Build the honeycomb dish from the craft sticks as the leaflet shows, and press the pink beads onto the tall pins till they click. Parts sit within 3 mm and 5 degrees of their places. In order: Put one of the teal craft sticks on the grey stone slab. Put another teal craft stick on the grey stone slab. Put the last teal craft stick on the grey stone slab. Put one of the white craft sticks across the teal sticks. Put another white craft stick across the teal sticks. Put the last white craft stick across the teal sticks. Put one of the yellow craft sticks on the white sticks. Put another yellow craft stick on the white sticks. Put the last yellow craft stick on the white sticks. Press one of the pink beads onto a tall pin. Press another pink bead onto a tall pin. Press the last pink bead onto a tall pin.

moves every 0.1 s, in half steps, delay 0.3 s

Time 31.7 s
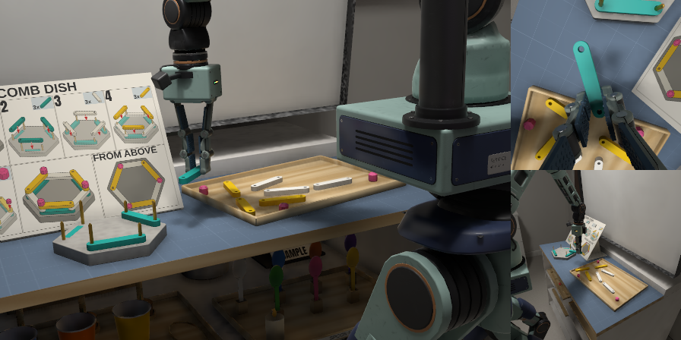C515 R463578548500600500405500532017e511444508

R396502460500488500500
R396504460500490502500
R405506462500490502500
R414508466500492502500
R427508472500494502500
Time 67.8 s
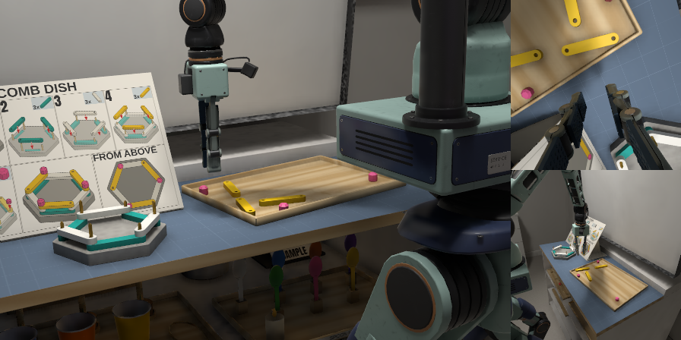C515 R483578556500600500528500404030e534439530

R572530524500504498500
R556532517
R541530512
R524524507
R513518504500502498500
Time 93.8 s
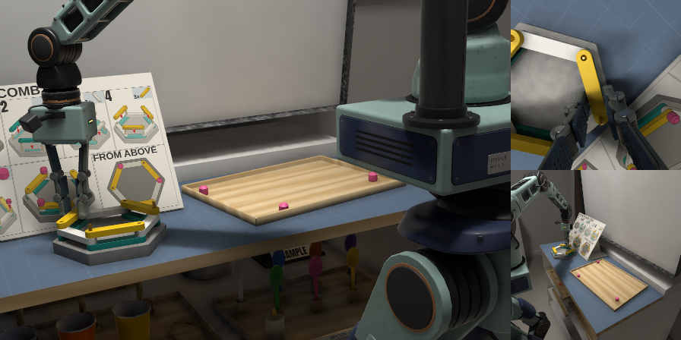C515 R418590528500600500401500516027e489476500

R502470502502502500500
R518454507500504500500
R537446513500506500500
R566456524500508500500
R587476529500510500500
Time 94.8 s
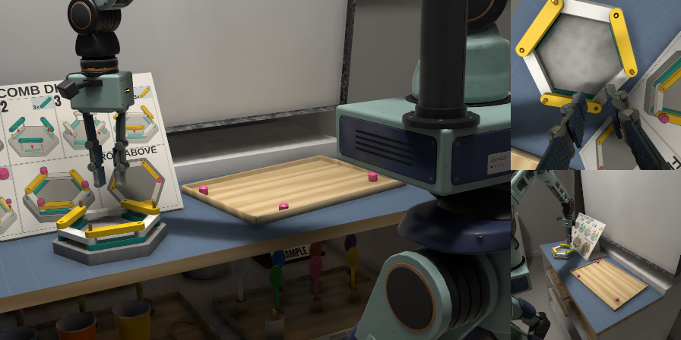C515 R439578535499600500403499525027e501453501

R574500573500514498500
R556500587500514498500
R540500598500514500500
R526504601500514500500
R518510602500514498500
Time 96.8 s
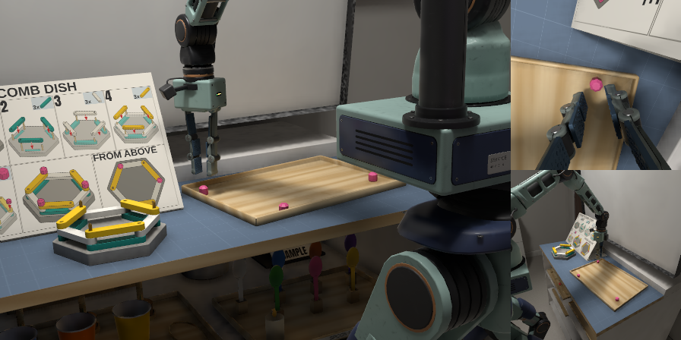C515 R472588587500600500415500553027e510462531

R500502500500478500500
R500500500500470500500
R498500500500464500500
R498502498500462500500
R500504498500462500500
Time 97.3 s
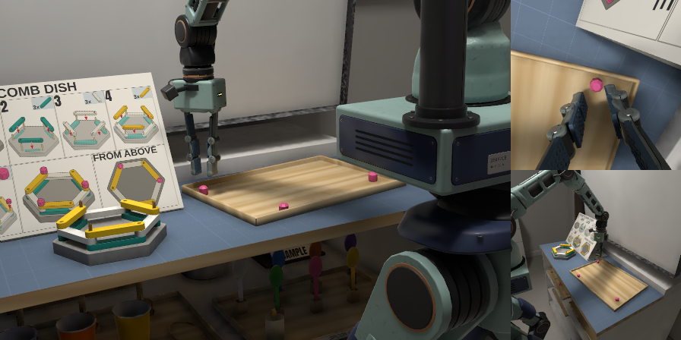C515 R472589587500600500408500538027e511462532

R500502500500464500500
R500502500500464500500
R500502500500462500500
R500502500500462500500
R498502500500462500500
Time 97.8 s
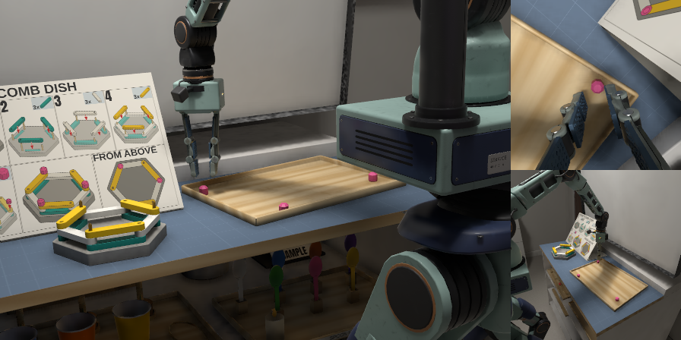C515 R471589587500600500400500507027e513462535

R498502498500462500500
R500502498500462500500
R500502500500464500500
R500502500500464500500
R500502500500464500500
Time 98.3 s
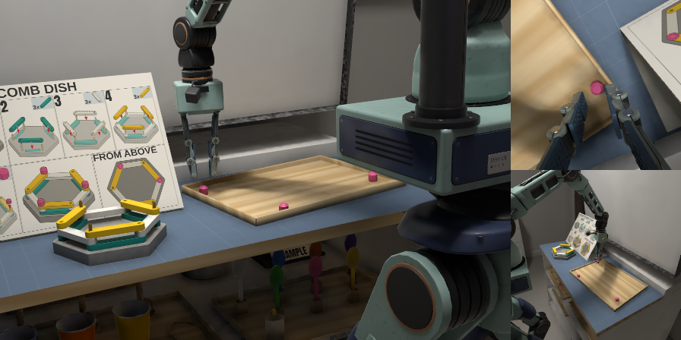C515 R471590586500600500405500468027e515462537

R500502500500462500500
R498502498500462500500
R500504500500462500500
R500504500500464500500
R500502500500464500500
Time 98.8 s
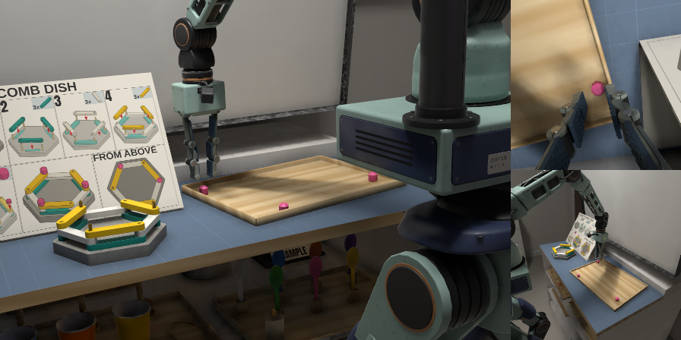C515 R471590586500600500420500440027e517462539

R500502498500462500500
R500502500500462500500
R500502500500462500500
R500502500500464500500
R500502500500464500500
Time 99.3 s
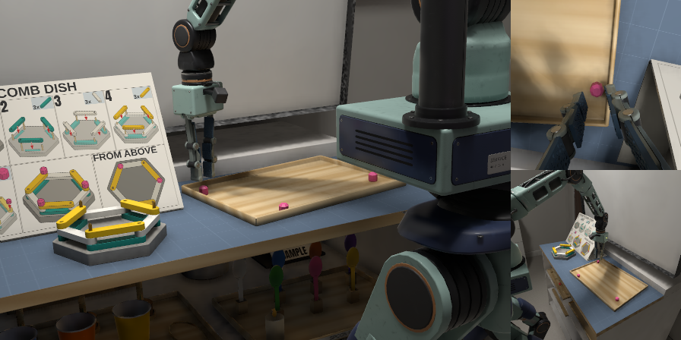C515 R471591586500600500446500416027e520463542

R500502500500462500500
R498502498500462500500
R500502500500462498500
R500502500500462500500
R500502500500464500500
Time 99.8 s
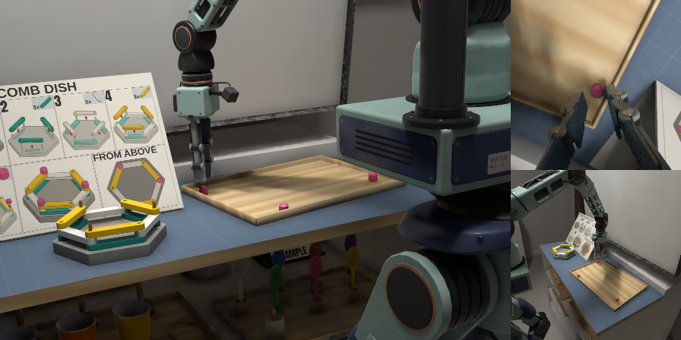C515 R471592586500600500478500402027e522464544

R500502500500464500500
R500504500500462500500
R500504500500462500500
R500502500500464500500
R500502500500464500500
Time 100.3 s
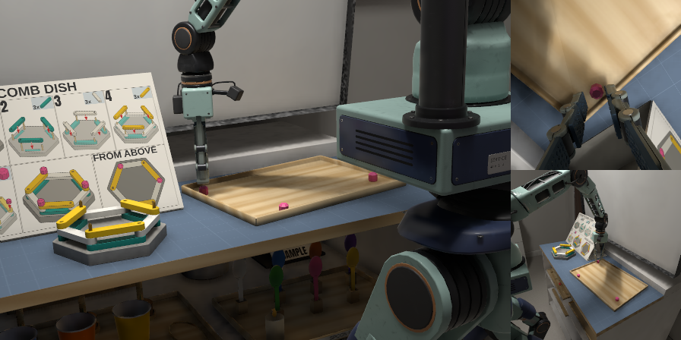C515 R471592586500600500514500401027e524465547

R500502500500464500500
R500502500500466500500
R500504500500470500500
R500516500500482500500
R500528500
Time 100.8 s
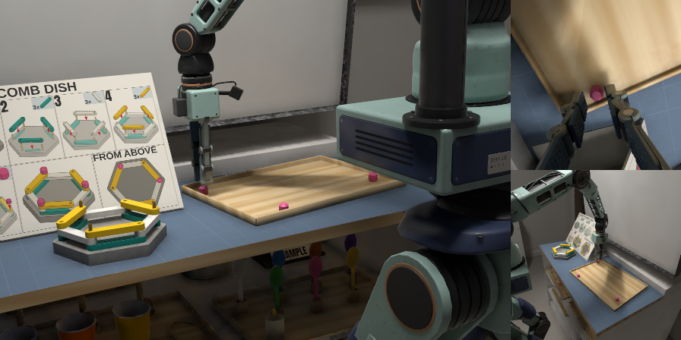C515 R470593586500600500547500412027e526466549

R500528500
R498518500
R498508500
hold
hold
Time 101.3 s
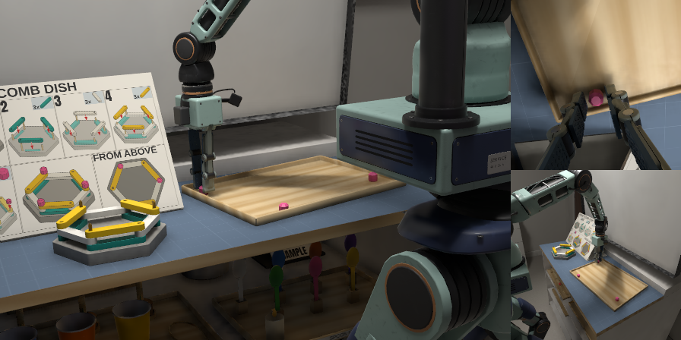C515 R470598586500600500556500417027e526470550

R502500500500500500473
hold
R500500500
hold
hold
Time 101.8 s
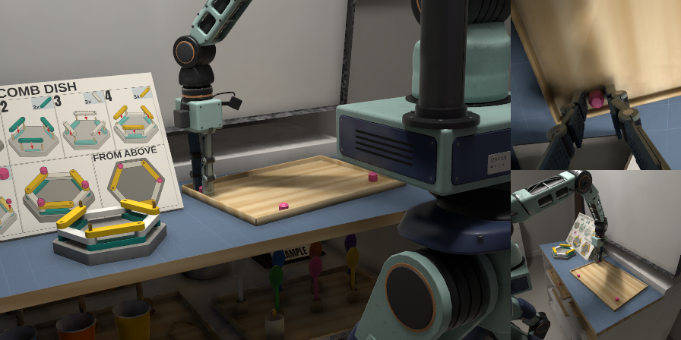C515 R471599586500600500556500417020e526470550

hold
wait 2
R500484500
R500464498
R497440495500496500500
R493428485500490500500
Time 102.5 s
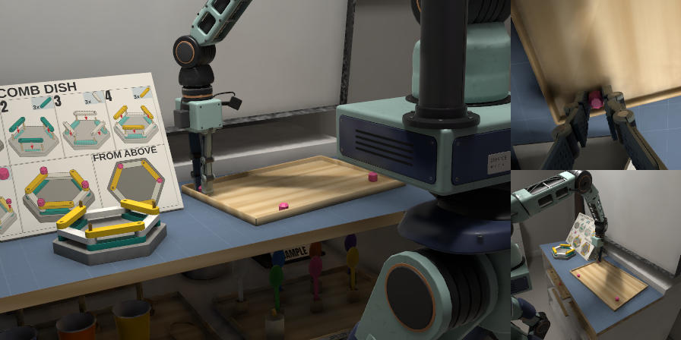C515 R470598586500600500556500417019e526469550

R482428459500486498500
R468438433500484498500
R458460414500482498500
R455482407498480500500
R448496404498478500500
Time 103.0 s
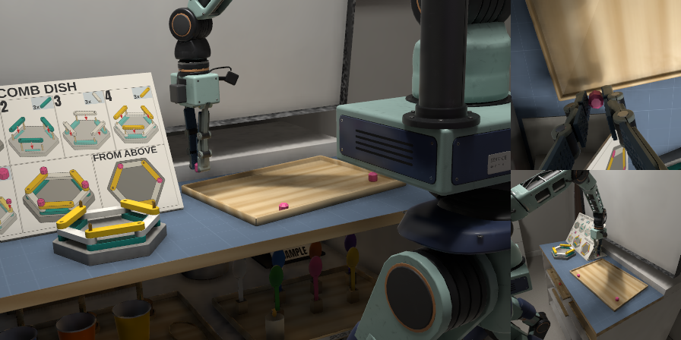C515 R467582580500600500563501422019e528457543

R440500406498478500500
R431500418500478500500
R422500428500478500500
R411500440500478500500
R405502452500480500500
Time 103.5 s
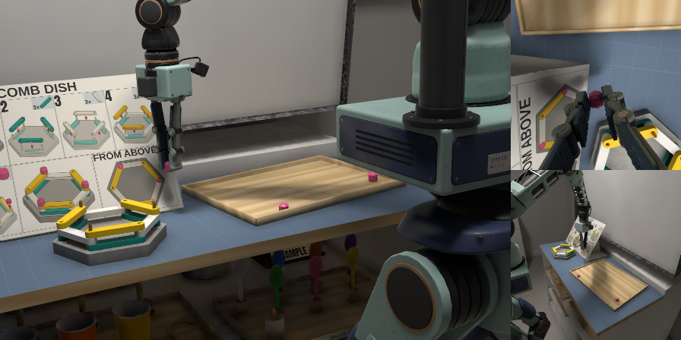C515 R454578555500600500577500436019e519454534

R409504461498482502500
R416508466500484502500
R431510469500488502500
R445514470500490502500
R463512479500494502500
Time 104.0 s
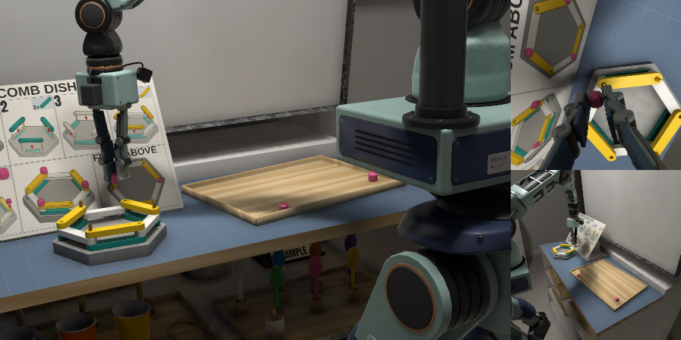C515 R430578541501600499587499451019e504467527

R476510484500496502500
R490506492
hold
hold
hold
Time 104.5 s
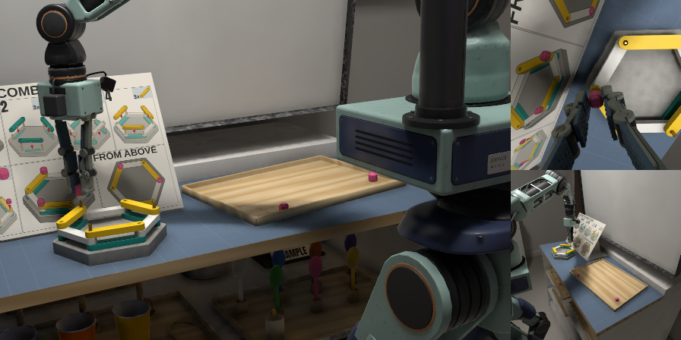C515 R419581534500600500591500457019e498475523

hold
R500502500500502500500
R500504500
R500510500
R500516500
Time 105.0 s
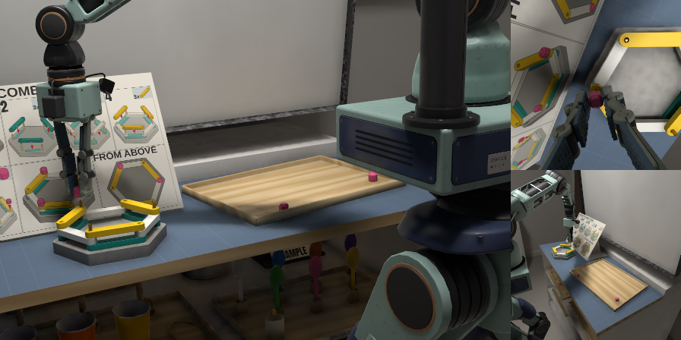C515 R419581534500600500590500457019e498475524

R500518502
R500518502
R500518500
R500520500
R500522500
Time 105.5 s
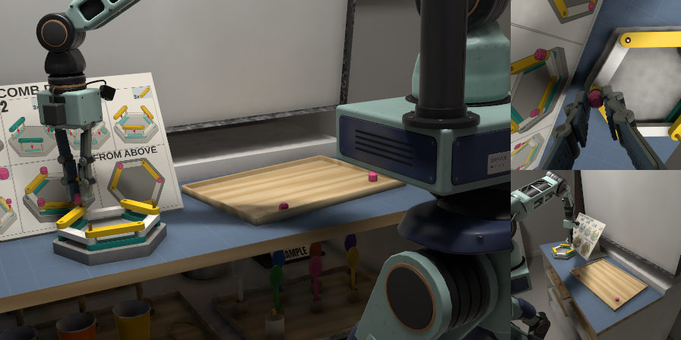C515 R419586534500600500590500457019e498477524

R500526500
R500526500
hold
hold
hold
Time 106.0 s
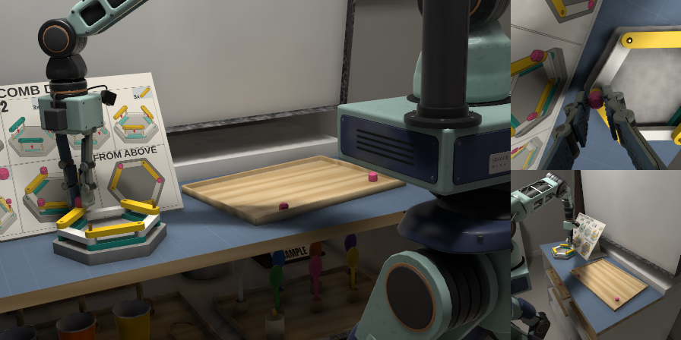C515 R419587534499600500590500457019e497478524

R500512500
R500506500
R500500500
R500496500
hold
hold
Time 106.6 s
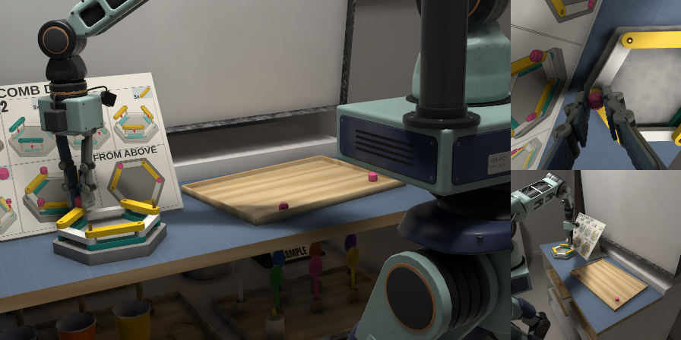C515 R419587534500600500590500457019e497478524

R500500500
hold
hold
hold
R500500500500500500511
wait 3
R500492500
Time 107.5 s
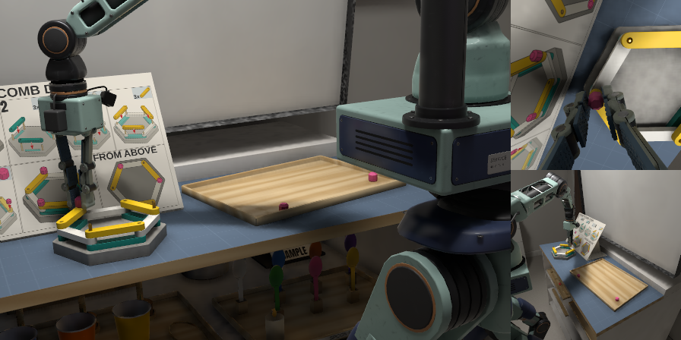C515 R419587534500600500590500457027e497478524

R500476500
R509460504500502500500
R533452514500506500500
R558454527500512500500
R583470538500514498500
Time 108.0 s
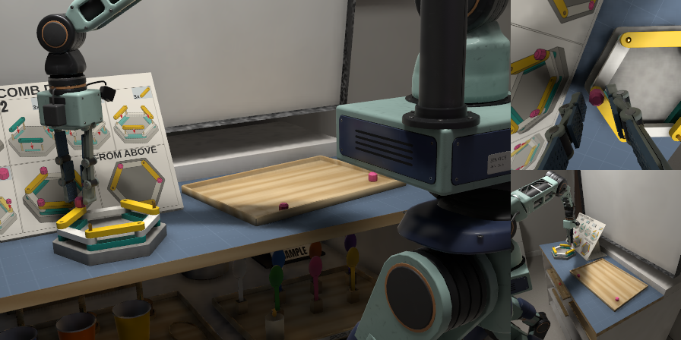C515 R420583535500600500590500456030e498475524

R599486546500516498500
R603496545500516498500
R605498544500518498500
R605500544498520498500
R603500547498520500500
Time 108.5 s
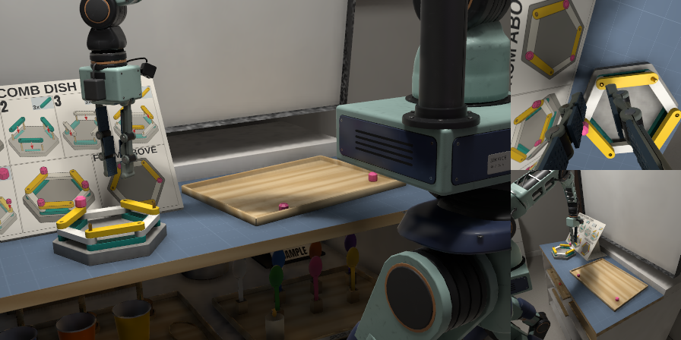C515 R442576545500600501583501445030e513457530

R603500547500520498500
R603500547500520498500
R603500545500522498500
R605500546500522498500
R605500546500522498500
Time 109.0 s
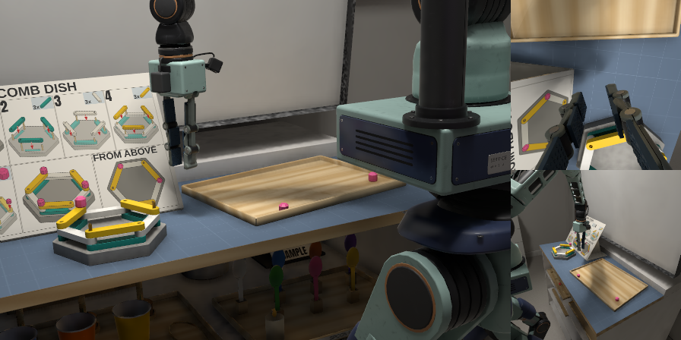C515 R469576557499600500572501430030e530445534

R603500547500522500500
R603500545500522500500
R605500546500522498500
R603500547500522498500
R603500547500520498500
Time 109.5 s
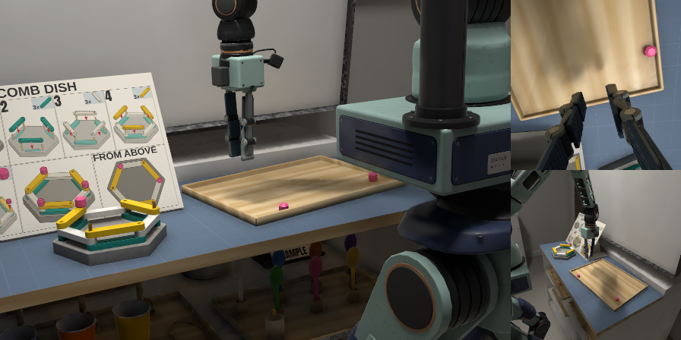C515 R498576570499600500555501417030e545439537

R605500544500520498500
R605500546500520500500
R603502545500520500500
R603506545500520498500
R603512547500520498500
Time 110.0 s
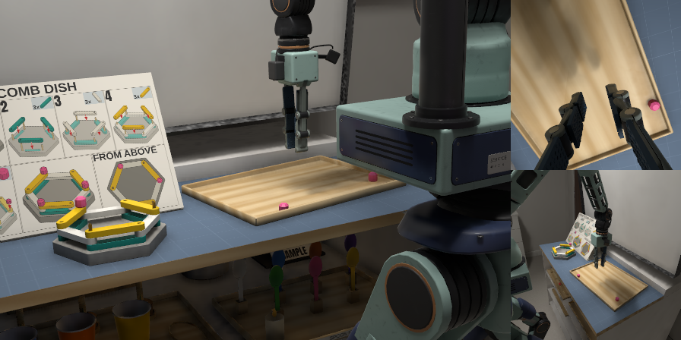C515 R526576583500600500538500408030e560437540

R598518544500518500500
R591526539500516500500
R576532534502512500500
R560538527502510498500
R543538520502508498500
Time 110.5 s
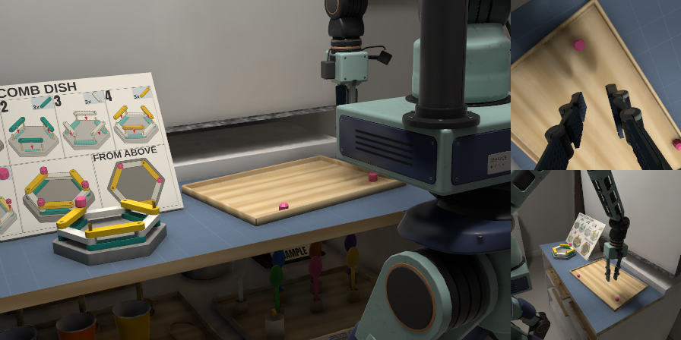C515 R554580595499600499520499402030e573440545

R527530511502506500500
R515522505
R505510503
R500502502
hold
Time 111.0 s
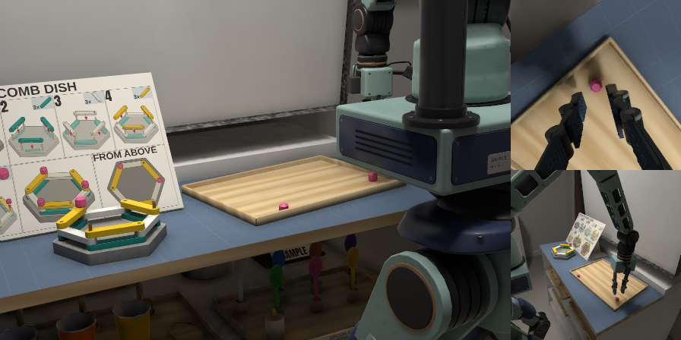C515 R563588599500600500515500401030e578446550

hold
R500508498500502500500
R499518496
R499528496
R500532498500502500500
R500530498
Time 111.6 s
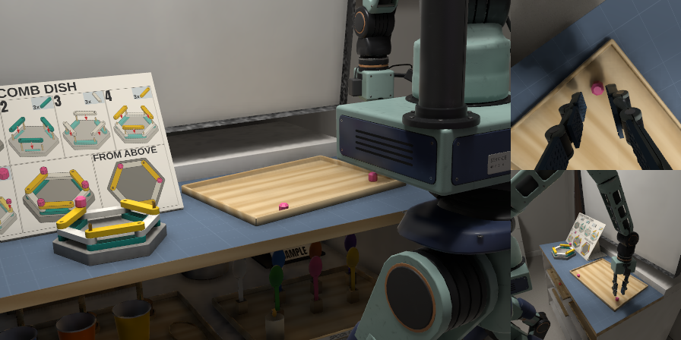C515 R563590599500600500514500401030e578448551

R500526500
R500518500
R500512500
hold
hold
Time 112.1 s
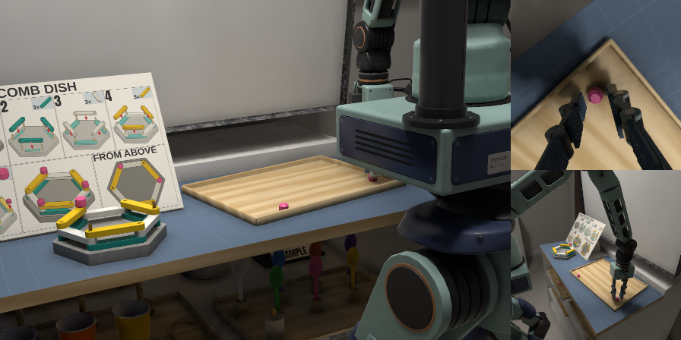C515 R563597599500600500513500401030e577452555

R500502500
R500502500500500500470
hold
hold
hold
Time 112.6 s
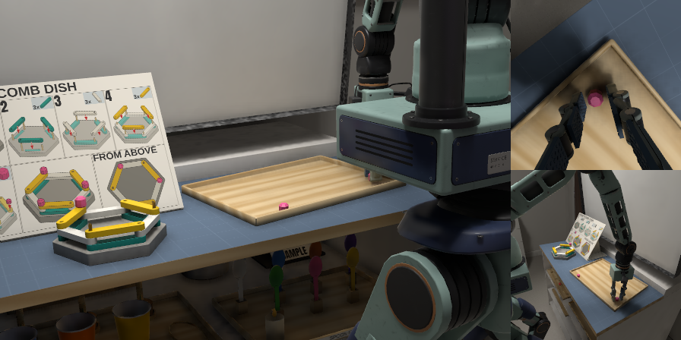C515 R563598599500600500513500401030e577453555

hold
hold
hold
hold
R500482500
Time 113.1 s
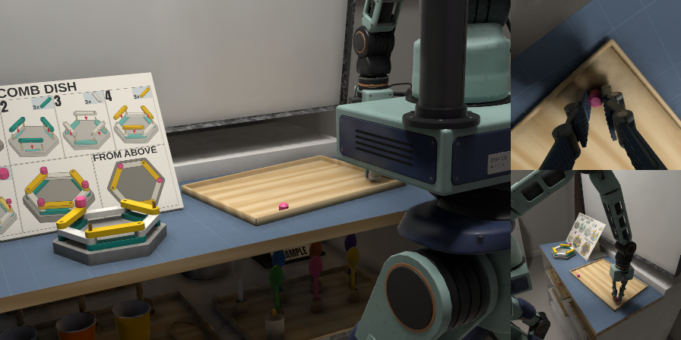C515 R563598599500600500513500401018e577453555

R498462498
R493438495500504500500
R484424489498510500500
R458428472498516500500
R430442457498518500500
R412464446500520498500
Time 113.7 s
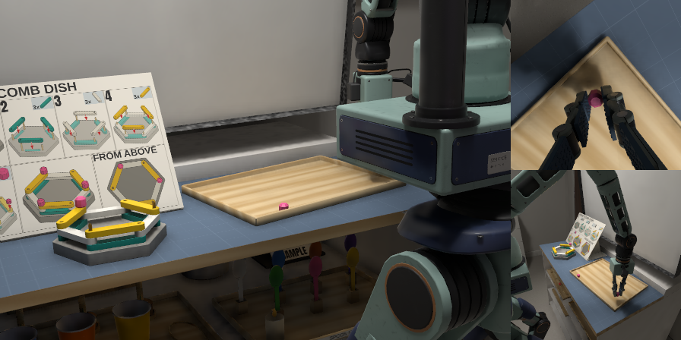C515 R561586598500600501510501400018e577444549

R407484441500520498500
R404496440498522500500
R404498440498524502500
R402500440500524502500
R402500440500524500500
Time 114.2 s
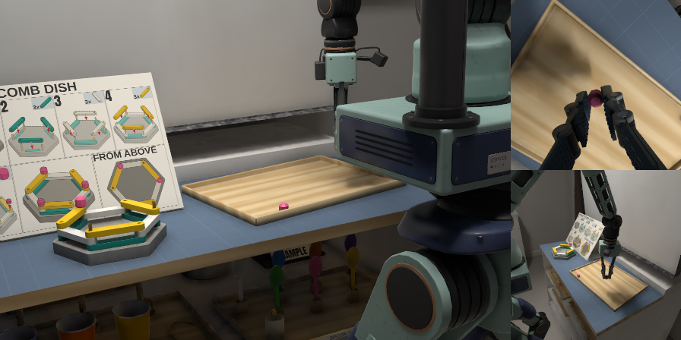C515 R539577583501600500491500400018e562435538

R404500440498524500500
R404500440498526502500
R404500440500526502500
R404500440500526500500
R402500440498524500500
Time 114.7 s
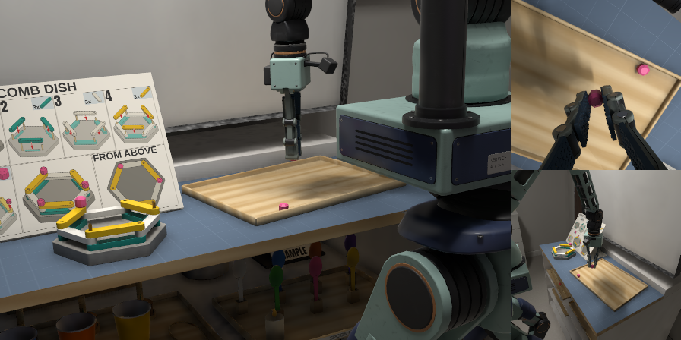C515 R513577567500600500468500405018e544434530

R404500440498524502500
R404500440500524502500
R405500442500524502500
R404502440500522500500
R404504440500522502500
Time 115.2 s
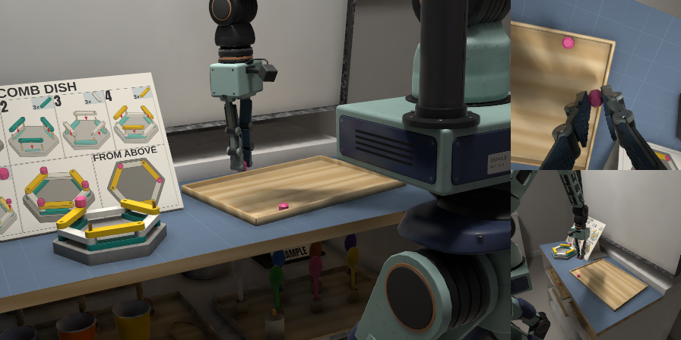C515 R487577550500600500447500415018e528436520

R409506443500520502500
R418506449500516502500
R432508456498512502500
R444510466498510502500
R461512477500508500500
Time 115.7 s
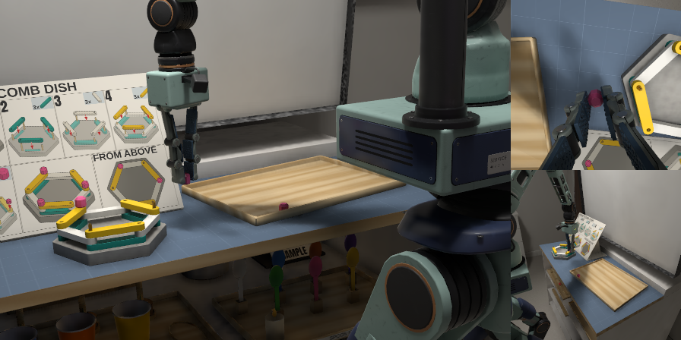C515 R463578534500600500431500427018e514442510

R475510485500504500500
R488504490500502502500
R497502496
hold
hold
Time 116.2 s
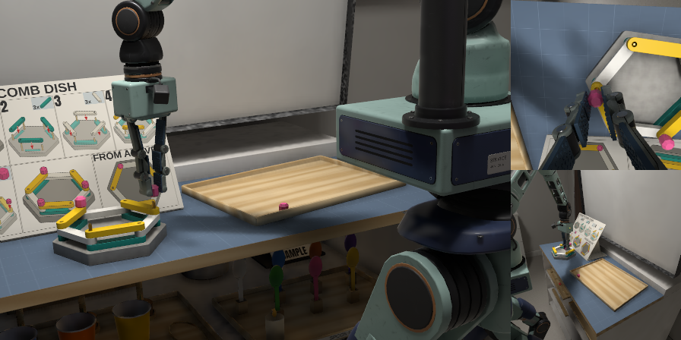C515 R453581528500600500427500432018e508446506

hold
R500502502
R502506502
R502512502500498498500
R500518500
R498518500500500500500
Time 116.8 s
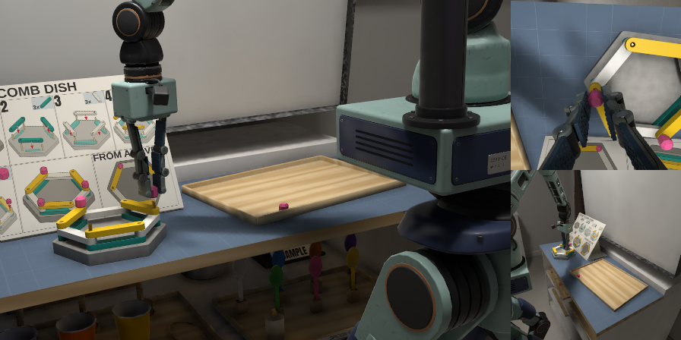C515 R453582528500600500427500432018e508446506

R500518500
R500520500
R500520500
R500520500
R500524502
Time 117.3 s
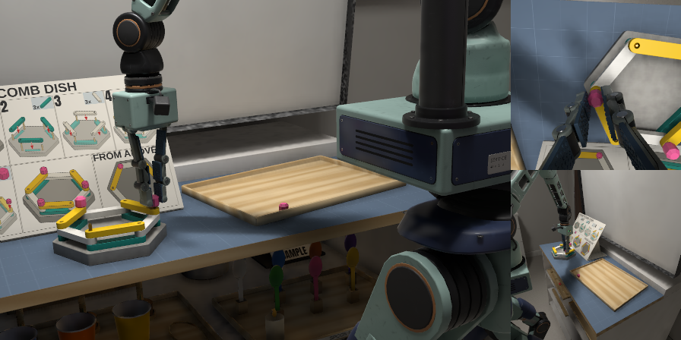C515 R453586528500600500427500431018e506449507

R500526500
hold
hold
hold
R502510500
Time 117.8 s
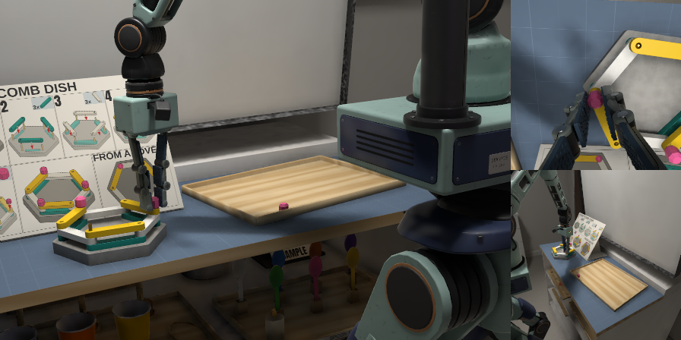C515 R453588528499600500427500431018e505450508

R502506500
R502502500
R502498500
hold
hold
R502498500500500500510
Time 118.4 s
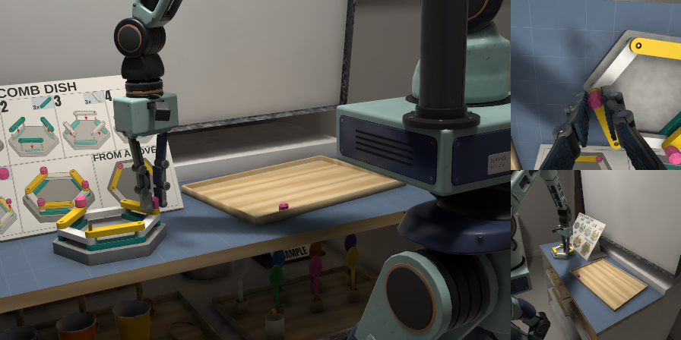C515 R453588528500600500427500431018e506450508

R502498500500500500509
hold
hold
R498492500
R498478500
